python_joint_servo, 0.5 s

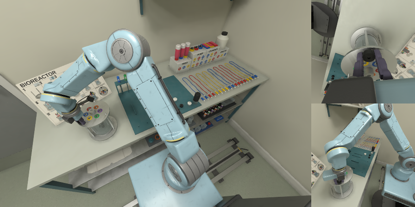R joints -8 40 49 101 -54 66 -79, 442 334 190, 0 0 -100, 73 68 0, 24. Torso joints 529. Base. Camera 8 150 711, 56 -28 -78, -45 -90 0
arm.servo_j([-0.147, 0.692, 0.858, 1.765, -0.937, 1.148, -1.376])
arm.gripper.move(0.024)
torso.move(0.529)
base.move(0.000, 0.000, 0.000)

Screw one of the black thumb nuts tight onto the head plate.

arm.servo_j([-0.294, 0.636, 0.656, 1.736, -0.765, 1.090, -0.407])
arm.gripper.move(0.000)
torso.move(0.528)
